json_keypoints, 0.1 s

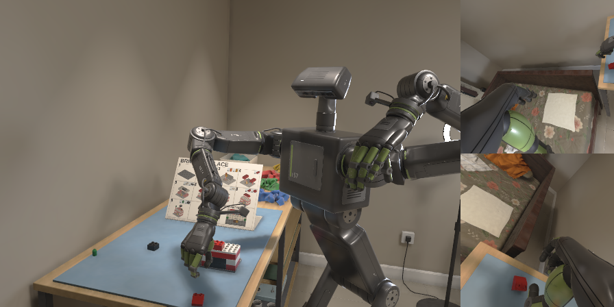R 503 58 902, 0 -1 -100, 79 61 0, 26, tips 16 18 106, 17 75 107, 6 44 74, -10 40 66, -21 39 59. L 277 403 1228, 0 0 -100, -100 0 0, 96, tips 15 12 123, 21 -106 124, 4 -106 125, -13 -107 122, -28 -104 102. Base. Camera 909 902 1410, -49 -85 -18, -87 50 3
{"right": {"points": [502.2, 58.9, 1022.0, 484.6, 43.7, 902.1, 521.0, 71.7, 902.0], "thumb": [16.0, 18.5, 106.3], "index": [16.6, 75.1, 107.3], "middle": [6.5, 43.7, 74.1], "ring": [-9.6, 40.2, 65.8], "little": [-21.4, 39.2, 59.2]}, "left": {"points": [277.1, 403.4, 1347.7, 219.0, 403.1, 1227.7, 335.0, 403.1, 1227.6], "thumb": [15.0, 12.0, 123.1], "index": [21.1, -105.7, 124.2], "middle": [4.0, -106.2, 125.3], "ring": [-12.6, -106.9, 121.5], "little": [-28.2, -104.4, 102.2]}, "base": [0.0, 0.0, 0.000]}

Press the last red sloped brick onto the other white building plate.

{"right": {"points": [502.5, 57.3, 1014.0, 483.0, 45.1, 894.0, 523.7, 66.7, 894.0], "thumb": [15.9, 18.4, 106.3], "index": [16.6, 74.4, 107.2], "middle": [6.5, 43.6, 73.6], "ring": [-9.6, 40.3, 65.3], "little": [-21.2, 39.3, 59.1]}, "left": {"points": [276.9, 403.7, 1347.5, 218.8, 403.5, 1227.5, 334.8, 403.5, 1227.5]}}
